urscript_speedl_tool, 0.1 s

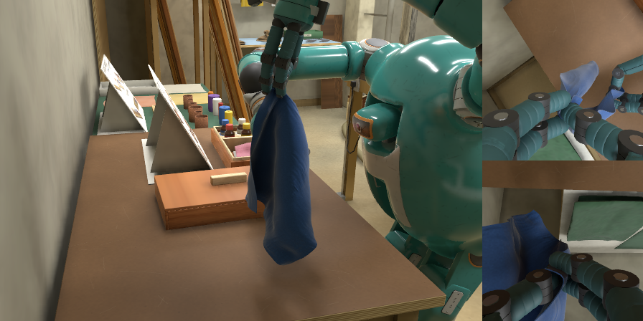R 90 308 762, 25 58 -78, 95 3 32, 0, tips 0 -6 145, 12 -3 145, -12 4 148. L 52 135 696, -26 96 -7, 38 17 91, 0, tips 0 7 145, 12 -1 147, -12 -1 145. Base. Camera 502, 0 34 94, 100 0 0

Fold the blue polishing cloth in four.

speedl(in_tool([0.024, 0.000, -0.058, 0.02, 0.31, 0.07]), a=5) # right
rq_move(255) # right
set_thumb([0.000, 0.000, 0.000]) # right
set_index([0.000, 0.000, 0.000]) # right
set_middle([0.000, 0.000, 0.000]) # right
speedl(in_tool([0.005, -0.004, 0.014, 0.01, 0.00, -0.63]), a=5) # left
rq_move(255) # left
set_thumb([0.000, 0.000, 0.000]) # left
set_index([0.000, 0.000, 0.000]) # left
set_middle([0.000, 0.000, 0.000]) # left
set_base([0.000, 0.000, 0.00])
